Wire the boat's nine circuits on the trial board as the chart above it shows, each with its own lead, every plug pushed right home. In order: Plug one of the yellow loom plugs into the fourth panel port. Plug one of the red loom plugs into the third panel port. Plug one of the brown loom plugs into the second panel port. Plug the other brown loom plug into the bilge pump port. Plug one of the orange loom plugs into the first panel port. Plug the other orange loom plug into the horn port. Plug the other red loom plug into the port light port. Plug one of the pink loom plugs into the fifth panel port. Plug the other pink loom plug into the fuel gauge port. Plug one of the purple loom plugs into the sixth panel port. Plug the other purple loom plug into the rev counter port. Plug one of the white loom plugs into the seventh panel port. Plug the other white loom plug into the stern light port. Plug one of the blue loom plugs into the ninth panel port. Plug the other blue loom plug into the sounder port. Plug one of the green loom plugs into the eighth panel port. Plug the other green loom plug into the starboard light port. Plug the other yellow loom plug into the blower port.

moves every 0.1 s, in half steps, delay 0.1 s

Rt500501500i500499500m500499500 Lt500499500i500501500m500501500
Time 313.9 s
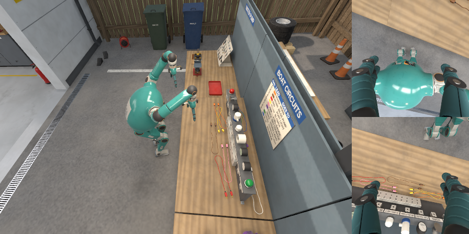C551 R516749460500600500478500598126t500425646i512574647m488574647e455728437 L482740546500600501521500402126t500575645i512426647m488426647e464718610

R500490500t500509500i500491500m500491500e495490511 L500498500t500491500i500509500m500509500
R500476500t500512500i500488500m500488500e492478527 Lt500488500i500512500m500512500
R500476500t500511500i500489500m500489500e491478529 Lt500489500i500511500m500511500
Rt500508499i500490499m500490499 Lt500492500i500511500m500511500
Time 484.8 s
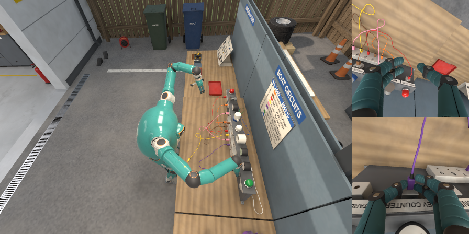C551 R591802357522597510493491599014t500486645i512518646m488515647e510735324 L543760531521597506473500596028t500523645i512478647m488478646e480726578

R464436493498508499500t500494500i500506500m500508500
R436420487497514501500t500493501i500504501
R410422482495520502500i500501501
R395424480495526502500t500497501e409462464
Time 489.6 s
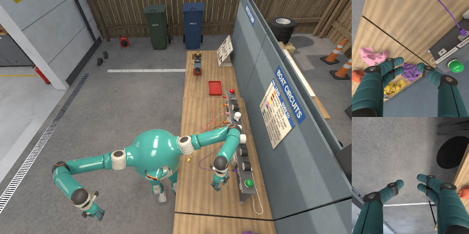C551 R368759284497598478599500484028t500477645i512522647m488522647e315725341 L550760319512597481586500550028t500523645i512478647m488478646e579726393

hold
hold
hold
hold
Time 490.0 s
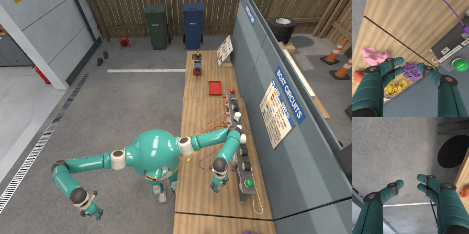C551 R367759285496598478599500483028t500477645i512522647m488522647e315725342 L549760319511597481587500550028t500523645i512478647m488478646e579726392

hold
L519496515499480502500
L543492532497456503500
L563494545494438504500
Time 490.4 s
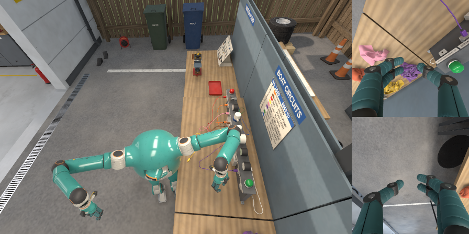C551 R367759285496598478599500483028t500477645i512522647m488522647e315725342 L554759322513597481578501563028t500523645i512478647m488478646e579727396

L575500553493428506500
L580502557495424506500
L579500559493422506500
L580500557494422504500
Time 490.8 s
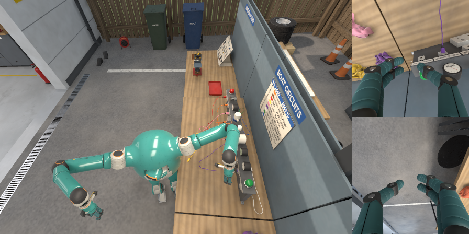C551 R367759285496598478599500483028t500477645i512522647m488522647e315725342 L570759334518597485533509594028t500523645i512478647m488478646e578733410

L581502558493422501500
L580502557494422499500e472488558
L580500557492422499500e469480554
L580498557492422499500
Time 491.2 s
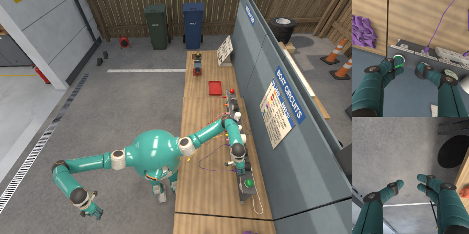C551 R367759285496598478599500483028t500477645i512522647m488522647e315725342 L588759347524597492475514596028t500523645i512478647m488478646e572732421

L580500557491424496500
L581502558494422495500
L580502557494422495500
L580500555494424493500
